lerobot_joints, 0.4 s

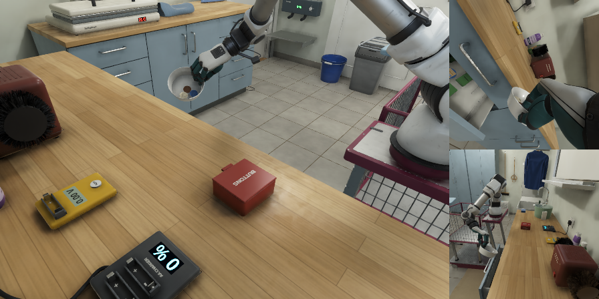R joints 62 50 -44 101 -74 -68 13, 385 -783 898, 8 -55 -83, 99 -6 13, 0, tips 16 41 123, 21 52 126, 3 53 125, -13 55 121. Camera 1015 -96 1276, -60 -54 -59, -68 73 2
{"j1.pos": 61.5, "j2.pos": 49.6, "j3.pos": -43.8, "j4.pos": 100.6, "j5.pos": -74.0, "j6.pos": -67.7, "j7.pos": 12.6, "grip.pos": 0, "thumb_x.pos": 15.7, "thumb_y.pos": 41.2, "thumb_z.pos": 123.3, "index_x.pos": 20.8, "index_y.pos": 51.8, "index_z.pos": 125.9, "middle_x.pos": 3.2, "middle_y.pos": 53.4, "middle_z.pos": 124.7, "ring_x.pos": -12.5, "ring_y.pos": 55.2, "ring_z.pos": 120.7}

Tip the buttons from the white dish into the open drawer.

{"j1.pos": 60.8, "j2.pos": 50.3, "j3.pos": -44.2, "j4.pos": 100.3, "j5.pos": -73.4, "j6.pos": -66.6, "j7.pos": 9.5, "grip.pos": 0, "thumb_x.pos": 19.7, "thumb_y.pos": 77.2, "thumb_z.pos": 102.3, "index_x.pos": 18.3, "index_y.pos": 25.2, "index_z.pos": 111.4, "middle_x.pos": 4.9, "middle_y.pos": 43.3, "middle_z.pos": 118.5, "ring_x.pos": -11.6, "ring_y.pos": 52.2, "ring_z.pos": 119.8}
